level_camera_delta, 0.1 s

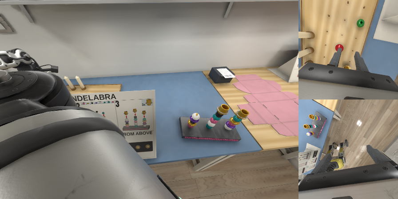R 437 -6 -76, 0 100 0, 72 0 -70, 110. L -472 405 396, 18 98 0, 4 0 -100, 40. Base. Head 44 48. Camera 517, 0 74 67, 100 0 0

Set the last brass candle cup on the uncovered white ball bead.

R500500500 L457512491500482500500 B500500500 E500500
